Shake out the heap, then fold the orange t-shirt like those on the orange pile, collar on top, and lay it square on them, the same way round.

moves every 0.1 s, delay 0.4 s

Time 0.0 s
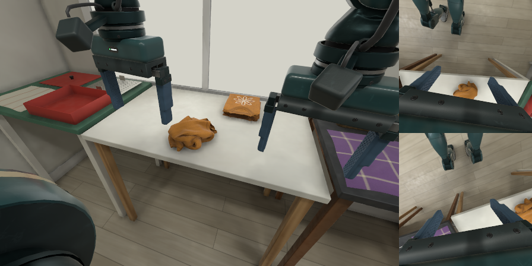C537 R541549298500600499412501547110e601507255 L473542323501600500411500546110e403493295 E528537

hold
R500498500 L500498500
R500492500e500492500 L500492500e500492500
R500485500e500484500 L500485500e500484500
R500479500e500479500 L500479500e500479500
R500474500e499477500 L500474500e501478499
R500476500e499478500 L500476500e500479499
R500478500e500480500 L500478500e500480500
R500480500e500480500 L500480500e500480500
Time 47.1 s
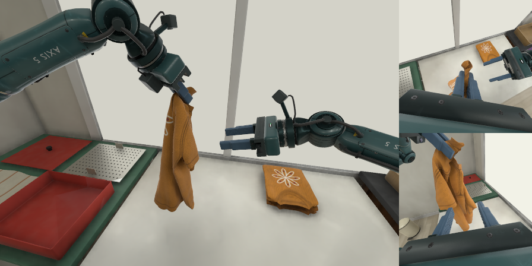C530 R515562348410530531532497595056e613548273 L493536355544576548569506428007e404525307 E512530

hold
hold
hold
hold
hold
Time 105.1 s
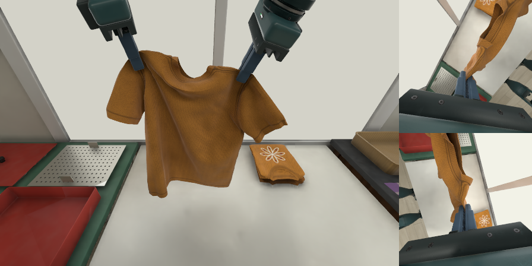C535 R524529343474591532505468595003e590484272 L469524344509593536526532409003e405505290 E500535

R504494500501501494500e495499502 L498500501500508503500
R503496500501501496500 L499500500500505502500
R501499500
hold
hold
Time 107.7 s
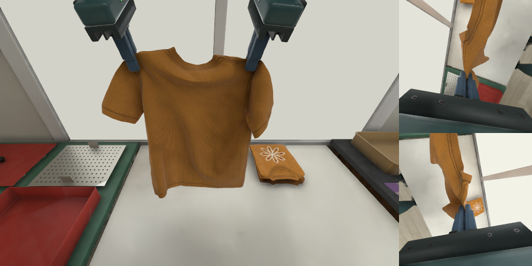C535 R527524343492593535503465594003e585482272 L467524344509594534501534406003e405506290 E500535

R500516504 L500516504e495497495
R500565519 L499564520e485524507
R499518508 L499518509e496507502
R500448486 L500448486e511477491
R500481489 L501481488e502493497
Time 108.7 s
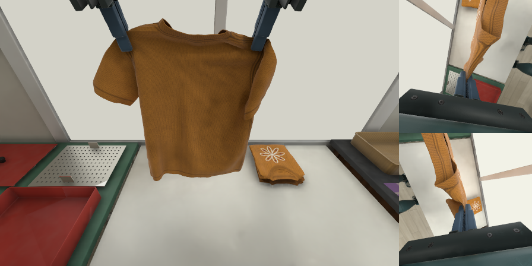C534 R528522344492593536503464593003e586484276 L466522345508593535501535406003e403505291 E500535

R500546517e506510510 L498547518
R500505508e500501501 L499506508
R500483493 L501483492
R500490492 L501490492
hold
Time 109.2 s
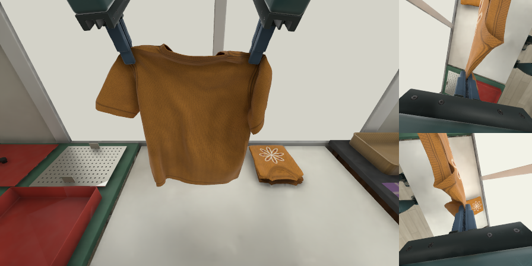C535 R528528344492593535503465594003e587483273 L466528345508594534501534406003e403505289 E500535

hold
hold
hold
hold
hold
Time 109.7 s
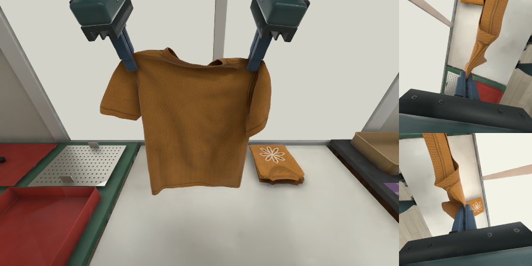C535 R528525343492593535503466594003e586482272 L466525344509594534501534406003e404504287 E500535

R501501501
R501500501 L500500500
hold
L500501501
hold
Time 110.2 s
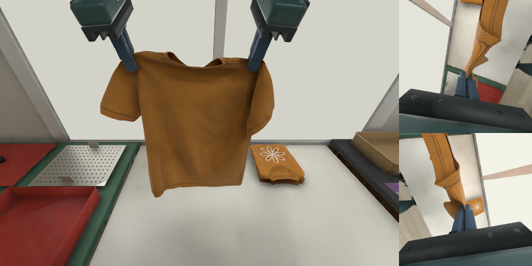C535 R528524343492593535503465594003e586482272 L466524344509594534501534406003e404504288 E500535

hold
hold
hold
hold
hold
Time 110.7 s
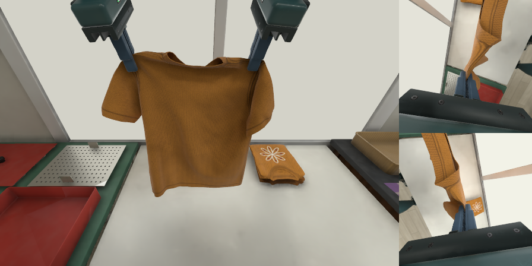C535 R529524344492593535503465594003e586482272 L466525344509594534501534406003e404504288 E500535

hold
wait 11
R500502489498499500500 L499502489499500500500
R500504478496499500500 L499504478497500500500
R499504469496500500500 L499504469496500500500
R499504465495500500500e514502493 L499504465494501500500
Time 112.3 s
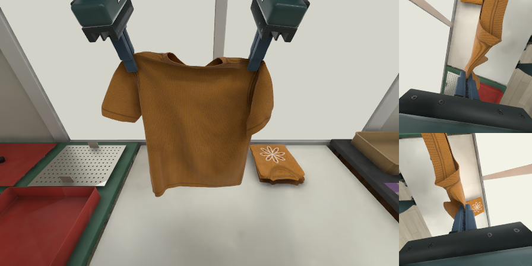C535 R528524344492593535503465594003e586482272 L466525344509594534501534406003e404504288 E500535

R499505461494500500500e514504493 L499505461494501500500
R500506459493500500500e512501489 L499506459493500500500
R500507456493500499500e513503491 L498506456493500501500
R499507456493499500500e514506496 L498506456493500500500
R500507457493499500500 L498507457493500500500
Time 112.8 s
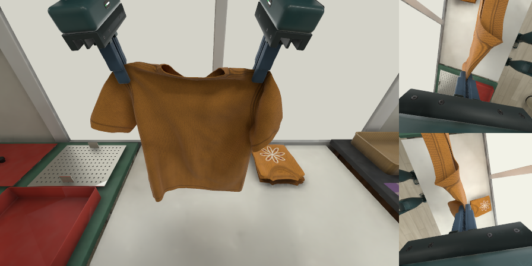C535 R528527327491596527502473596003e592483268 L466527328509596527500527404003e398505284 E500535

R500507458493500500500e511506496 L499507459493501500500
R499508461493500500500e510508499 L499508461493501500500
R499509465494500500500e508505498 L499509464494500500500
R500509470495500499500 L499508470495500500500
R500509474496499500500 L499508475495500500500
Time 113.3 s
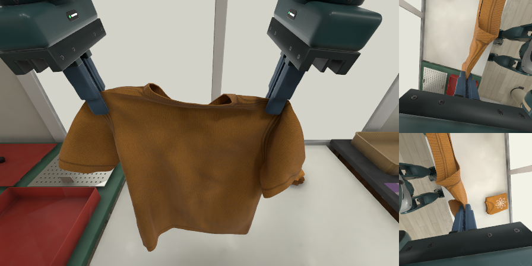C535 R527531304491599515501485599003e600485264 L465531304509598515500515401003e392505279 E500535

R500509482497499500500 L499510482e496500494
R500510489497500500500 L500511489498500500500
R500512495 L500512495
R500514499 L500513499
R500516500 L500516500
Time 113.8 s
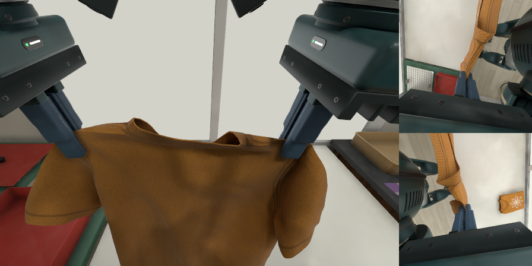C535 R527536288491599507501493600003e603487262 L464536289509599506500506400003e389505275 E500535

R500517500 L500517500
R500519500e500502502 L500519500
R500519501e500501502 L500519501
R500519505 L500519505
R500519511501500500500 L500519511501500500500
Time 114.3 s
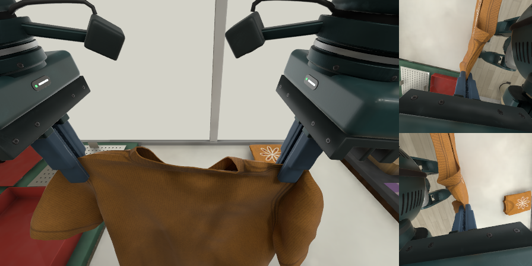C535 R527544287491599505501495600003e604489264 L464544287509599506500506400003e387508275 E500535

R500520519502500500500 L500520519502500500500
R499520526503500500500 L500520526503500500500
R499520532504500500500 L501520532503500500500e502509508
R500521535504500500500 L501521535504500500500e502509508
R500523536504500500500 L501522536504500500500e503510509
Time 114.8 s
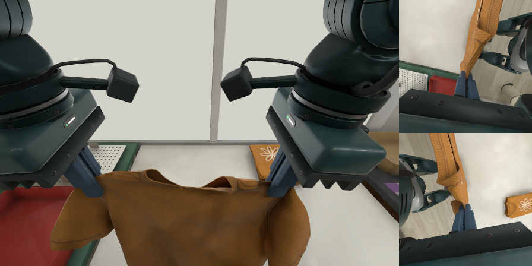C535 R527555292491599507501493600003e603491268 L464555292509599507500507400003e386513278 E500535

R499523535504500500500 L501524535504500500500
R499525533504500500500e491507516 L501526533504500500500
R499527532503500501500e491508516 L500527532504500499500
R499529532504500501500 L500528532504500499500
R500531533504500500500 L500531533504500500500
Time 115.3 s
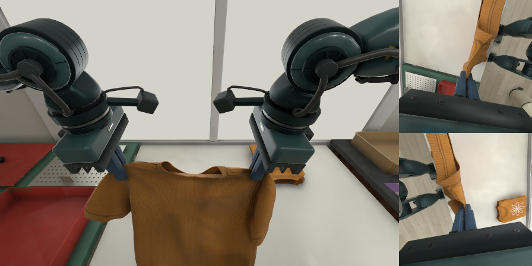C535 R527567310492599513501487599003e600495277 L465567311508599513500513401003e388519283 E500535

R500532533504500500500 L501532533503500500500
R499533534504501500500 L501533534503500500500
R499533534504501500500 L501533534504499500500
R499534534504500501500 L501534534504500499500
R500533533503500501500e493528518 L501534534504500499500
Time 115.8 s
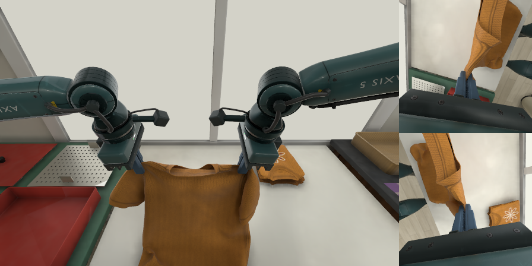C535 R527584328492598519501481598003e595502287 L465584328509598519500519402003e391527289 E500535

R499532533503500500500e492530518 L500533533503500500500e512513511
R499533533503500500500e488528517 L501533533503500500500
R499534533503500500500e486526515 L501533533503500500500
R500535534e484527514 L501535534503499500500
R500535535502500500500 L501535535
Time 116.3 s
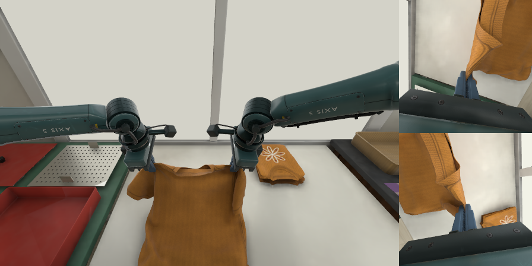C535 R527602346492596525502475597003e589516298 L465602347509597525500525403003e397536295 E500535

R499534534503501501500 L501534533502500499500
R499531531503501501500 L501532531503500499500
R499528528 L501528528
R499523523502500500500 L501523523
R500513514 L501513514501500500500
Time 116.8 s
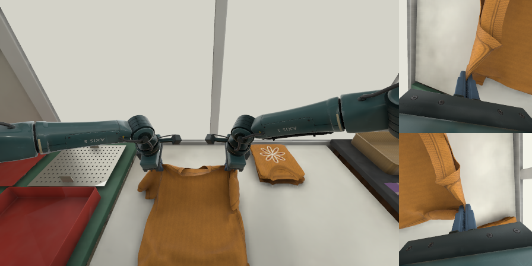C535 R527622365492595529502472596003e580532305 L465622365509596528500528404003e407547302 E500535

R500504505
hold
hold
hold
hold
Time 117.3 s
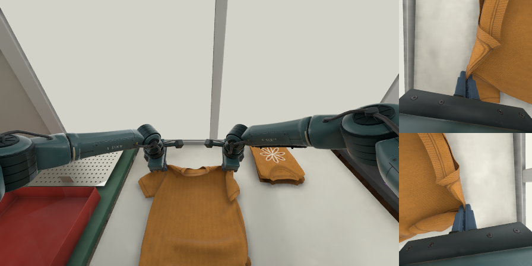C535 R527632374492595531502469595003e574542308 L466632375509595530500530405003e415554304 E500535

R500499499
L500499499
R500499500
hold
hold
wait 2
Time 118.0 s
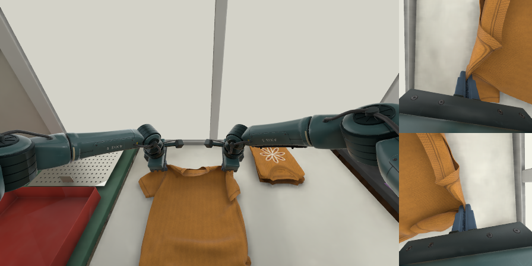C535 R527631374492595531502469595003e574542308 L466631375509595530501530405003e415553304 E500535

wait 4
R500489492499500500500 L500489492
R500478484498500500500 L500478484498500500500
R500470479497500500500 L500470479497500500500
R500469476497500500500 L500468477497500500500
R500466475496499500500 L500466476496500500500
R500463473496499500500e513470490 L500463473496500500500
R500461472496500500500 L500461472496500500500
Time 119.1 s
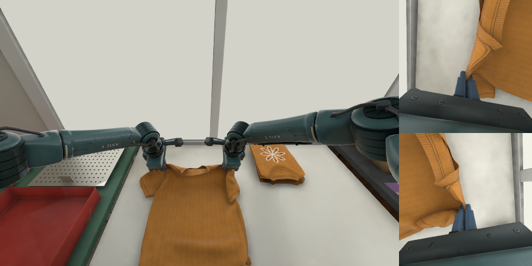C535 R527625370492595529502471596003e578535307 L466625370509595529501529404003e410548303 E500535

R501460471495500499500 L499460471495501500500e487476491
R500460470495500499500 L500461470495501500500
R500460470495500500500 L500461470495500500500
R500461471495499500500 L500461471495500501500
R500462471495499500500 L500461471495500501500
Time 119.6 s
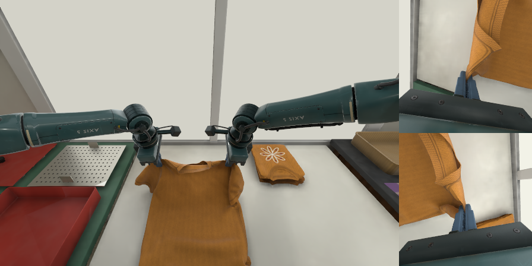C535 R526605355491597523502477597003e586519300 L466605356509597523501523403003e401537298 E500535

R500463471494500500500 L500462472495500500500
R500461472494500500500 L500461472494500500500
R500458472494500499500e505480484 L500458471494501500500
R500456471494500499500e504480484 L501455471494501500500e499478491
R499454470494499500500e504482484 L500454471493500500500
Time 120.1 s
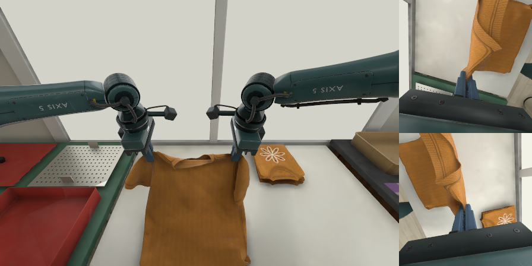C535 R526584339491599514501486599003e593509292 L466584340509599514500514401003e396527293 E500535

R500455470493499500500e503484485 L500455471493500500500
R500457470493500500500e502486486 L501457470493500500500
R500460470493500500500e501487487 L500460470493500500500
R500466470493500500500 L500465470493501501500
R500472471493500500500 L500472471493501501500
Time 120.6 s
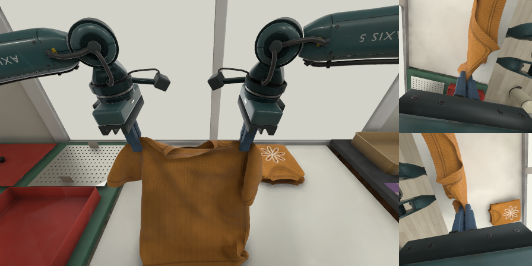C535 R526560323491600504501496600003e596499283 L466560324509600503499503400003e395516288 E500535

R500480471493499500500 L501480471493500500500
R500488472493499499500 L501488471493500500500
R499494471493500499500 L500494471494500500500
R499498470493500500500e504496492 L500498471493500500500
R500500469494500500500 L500500470493500500500
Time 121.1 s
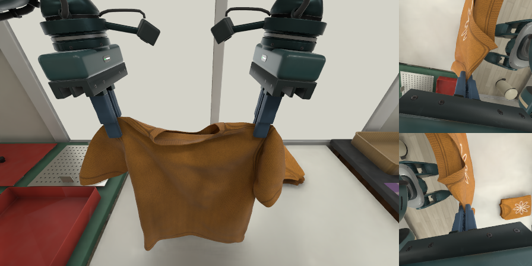C535 R526540307491599491501509600003e597493277 L466541307508599491499491400003e395509285 E500535

R500501469494500500500 L500500469493501500500e495497493
R500501469493500500500 L500500469494501500500
R500500470493500500500 L501500470494500500500
R500500472494500500500 L501500471494500500500
R499500473495499500500 L500500473494500500500
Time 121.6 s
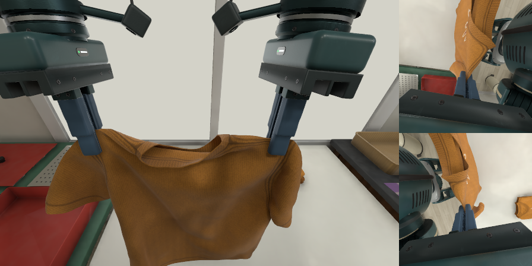C535 R525538290491598480500520598003e600492273 L466538291508597479499479402003e393508281 E500535

R499500476495499500500e502498495 L500500476495500500500
R500500480495500500500e502498495 L500500481496500500500
R500500489 L500500489497500500500
R500500497
R500500500
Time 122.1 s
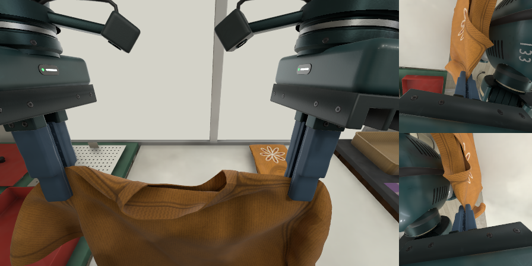C535 R525538275491595469499531595003e602492271 L466538275508595469498469405003e391508279 E500535

hold
L500500500
hold
hold
hold
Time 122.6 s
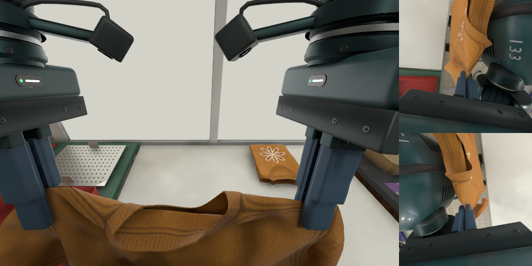C535 R525538271491594466499534594003e602491270 L466538271508594466498466406003e390508279 E500535

hold
hold
hold
hold
hold
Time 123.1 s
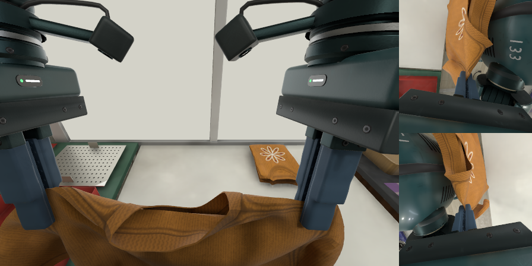C535 R525538271491594466499534594003e602491270 L466538271508594466498466406003e390508279 E500535

hold
hold
hold
hold
hold
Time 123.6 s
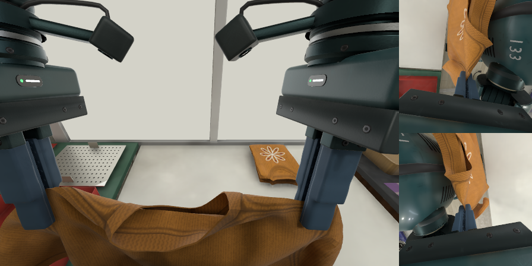C535 R525538271491594466499534594003e602491270 L466538271508594466498466406003e390508279 E500535

hold
hold
hold
hold
hold
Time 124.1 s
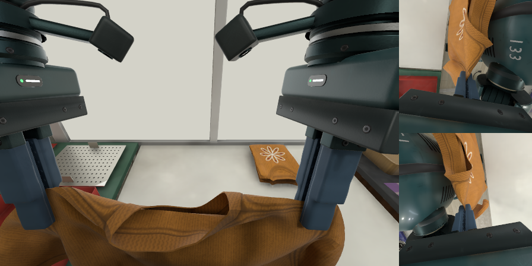C535 R525538271491594466499534594003e602491270 L466538271508594466498466406003e390508279 E500535

hold
hold
hold
hold
hold
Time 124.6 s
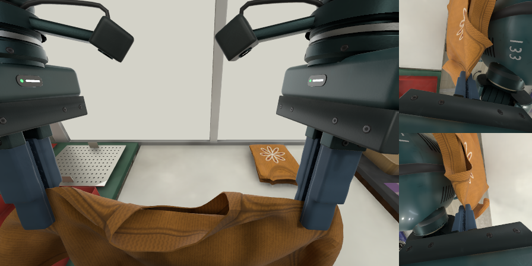C535 R525538271491594466499534594003e602491270 L466538271508594466498466406003e390508279 E500535

hold
hold
hold
hold
hold
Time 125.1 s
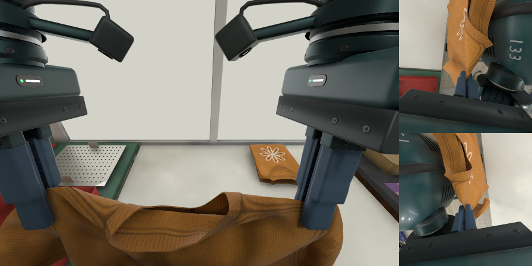C535 R525538271491594466499534594003e602491270 L466538271508594466498466406003e390508279 E500535

hold
hold
hold
hold
hold
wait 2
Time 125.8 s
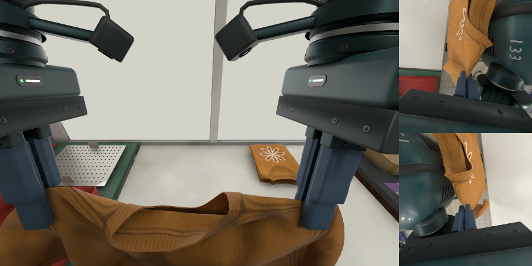C535 R525538271491594466499534594003e602491270 L466538271508594466498466406003e390508279 E500535

hold
R500504499496500500500 L500504499496500500500
R500508499492500500500 L500508499492501500500
R500510500489499500500 L500510500489501500500
R501511500488499500500 L500511500488500500500
R501512499488500500500 L499512499488500499500
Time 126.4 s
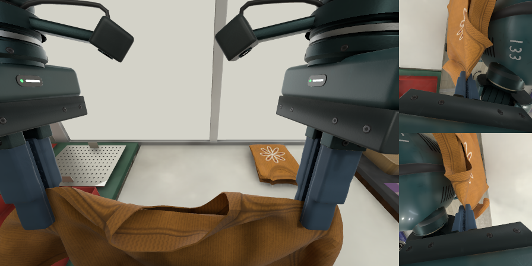C535 R525538271491594466499534594003e602492271 L466538271508594466498466406003e390508279 E500535

R501513499487500500500 L499513499487501499500e499512506
R500514499486499500500 L499514498486501500500
R500514499485499500500 L500514499485500500500
R501515499485500500500e497515514 L500514499485500500500
R501515499485500501500e497516513 L499515499485501500500
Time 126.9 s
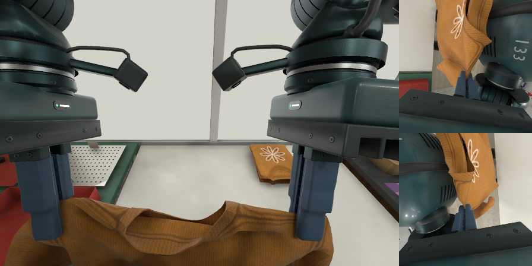C535 R525544270491584447499553584003e601498278 L466545271508584446497447416003e390515283 E500535

R500515499485499501500e497518515 L499515499485501500500
R500514499485499500500e495519516 L500514499485501500500
R501514499486499500500e496519514 L500514499485500500500
R501514499486500500500e496518512 L499513499486500500500
R501512498487500500500 L499512499487501500500
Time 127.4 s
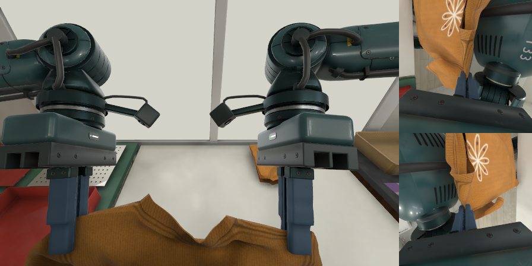C535 R525553269491566425497575566003e600507287 L466553270507566425496425434003e391524288 E500535

R500511499488499500500 L500511499489501500500
R500510499490499500500 L500511499490500500500
R500509499491500500500 L499509499491500499500
hold
L500501500498500500500
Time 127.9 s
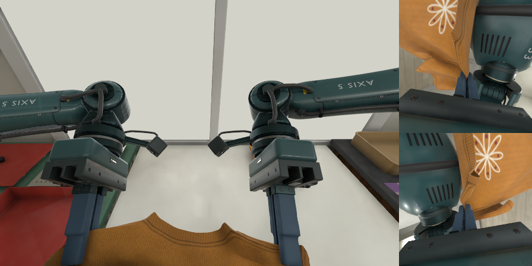C535 R526560269492544410496590544003e598517294 L465560269506543410495410456003e392533291 E500535

R501500500
hold
R500500500
hold
hold
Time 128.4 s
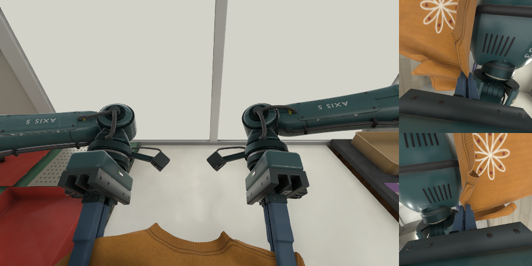C535 R526563269492534406496594535003e597521295 L465563269506534406495406466003e393537292 E500535

hold
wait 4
R500501510502500500500 L500501510503500500500
R500503520505500500500 L500503520506500500500
R500504526508500500500 L500504526508500500500e507493505
R500504529509500500500 L500505528509500500500e509491506
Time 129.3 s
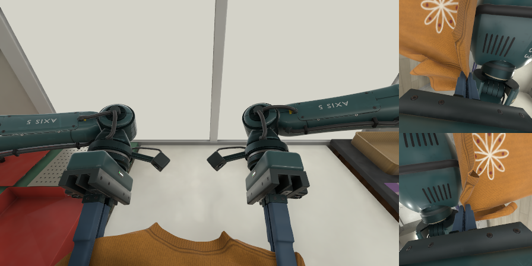C535 R526563268492534406496594535003e597521295 L465563269506534406495406466003e393537292 E500535

R500505531510500500500 L500505531511500500500
R500506533511500500500 L500505533511499500500
R500506535512501500500e492494502 L500506535511499500500
R500506534512501500500e491493502 L500507534512500500500
R500507533512501500500e491495503 L500507533512500500500
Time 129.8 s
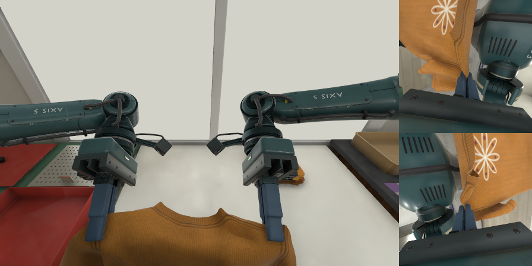C535 R526565281492546411496589546003e594520297 L465565281506546411495411454003e396534295 E500535

R500509533511500500500e491497503 L500508533512499500500
R500511532511500500500 L500511532512499501500
R500513530512501499500 L500513530511500501500
R500515529512501500500 L501515529512500500500
R500519530512500500500 L500519529512499500500e505500503
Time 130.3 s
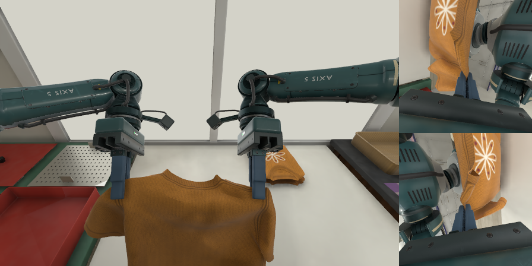C535 R526569299491564423497577564003e589517298 L465569300507564423496423436003e401532298 E500535

R500522530513500500500 L500522530512499500500e505501503
R500523530513501500500 L500524530513500500500e505503503
R500524530513501500500 L500525529513500500500e505503503
R500526529513501500500 L500525529513499500500
R500526529512501500500 L500525529512499500500
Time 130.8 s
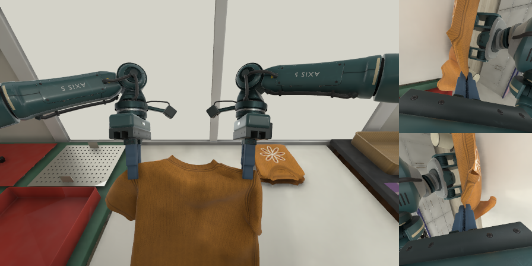C535 R526577316492579439498561579003e585519301 L465577316508579439497439421003e405533300 E500535

R500525530512500500500 L500526529512500500500
R500526530512500500500 L501526530512500500500
R500526529512501500500 L500526530512499499500
R500528529511501500500 L500528530512499499500
R500529530511501500500e490510505 L500529529511499500500
